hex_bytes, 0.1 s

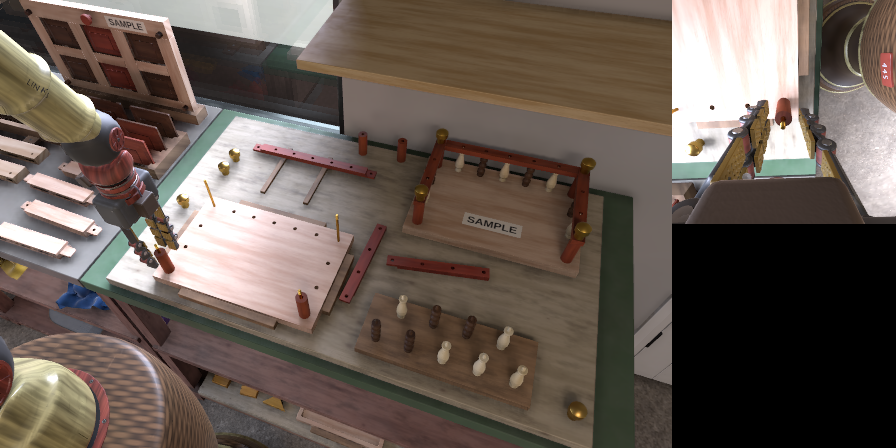R -376 709 529, 0 100 1, -37 1 -93, 38. Camera 1623, -4 77 63, 100 5 0

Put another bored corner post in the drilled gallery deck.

8237BA7328028157F3B60
